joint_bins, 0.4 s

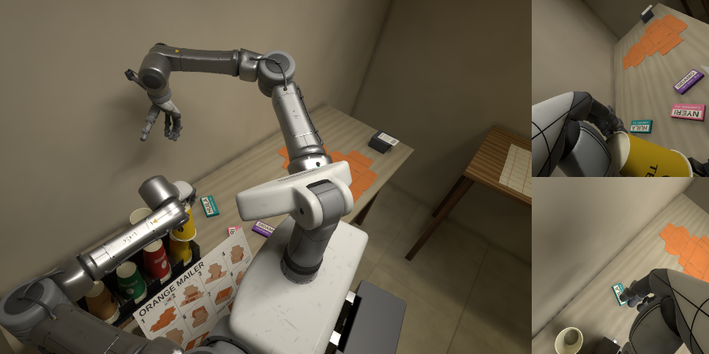R joints 108 66 -100 78 -75 89 -56, 667 -278 504, 10 45 -89, -3 -89 -45, 104, tips 9 -10 133, 25 112 135, 7 113 135, -11 113 132. L joints 73 22 -73 115 52 -60 21, 500 -189 334, 19 -3 -98, -7 100 -5, 49, tips 13 -18 134, 26 -82 135, 7 -84 135, -11 -45 62. Torso joints 883. Base. Camera 17 325 1164, 28 -67 -69, -87 -48 12

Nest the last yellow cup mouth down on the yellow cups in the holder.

128 127 128 128 128 128 128 255 128 128 128 128 128 128 128 128 128 128 128 128 122 126 123 121 122 134 123 83 128 128 128 128 128 128 128 128 128 128 128 128 128 128 128 128
